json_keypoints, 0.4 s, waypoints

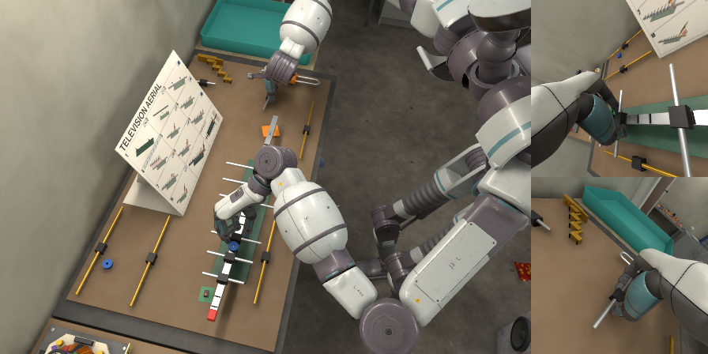R 508 -478 31, 0 0 -100, -12 -99 0, 14, tips 20 33 152, 28 80 155, 9 55 89. L 692 132 97, -5 34 -94, -99 -17 -1, 15, tips 21 -33 152, 23 -80 154, 9 -56 78. Base. Camera 730 688 1119, -11 -58 -80, -99 13 5
{"right": {"points": [508.8, -477.5, 150.7, 510.3, -461.0, 30.7, 506.2, -494.4, 30.7], "thumb": [20.2, 33.1, 152.5], "index": [27.9, 79.8, 154.7], "middle": [8.8, 54.5, 89.5]}, "left": {"points": [697.8, 91.5, 209.8, 675.0, 129.1, 96.8, 709.2, 134.8, 97.1], "thumb": [21.0, -33.1, 152.2], "index": [23.5, -80.1, 154.2], "middle": [9.1, -56.2, 78.4]}, "base": [0.0, 0.0, 0.000]}

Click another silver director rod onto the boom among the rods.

{"right": {"points": [513.2, -477.0, 149.7, 513.7, -467.1, 29.7, 511.2, -487.2, 29.7], "thumb": [27.1, 74.1, 136.4], "index": [30.3, 40.4, 136.2], "middle": [8.9, 54.6, 82.9]}, "left": {"points": [699.1, 92.8, 196.4, 682.1, 131.9, 83.7, 702.3, 135.2, 83.7], "thumb": [26.3, -71.8, 137.4], "index": [30.3, -41.2, 137.2], "middle": [9.1, -56.3, 78.4]}, "base": [-0.1, 0.0, 0.000]}
